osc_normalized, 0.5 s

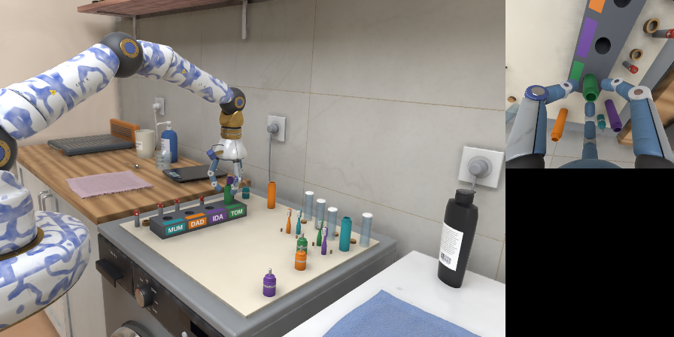R 653 67 93, -1 2 -100, 25 97 2, 40, tips 0 -27 146, 24 14 147, -24 14 147. Base. Camera -28 -754 441, 66 70 -26, 73 -68 3

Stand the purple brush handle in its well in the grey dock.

[0.196, 0.213, 0.220, -0.027, -0.144, 0.045, 0.44, 0.000, 0.000, 0.000, 0.000, 0.000, 0.000, 0.000, 0.000, 0.000, 0.000, 0.000, 0.000]
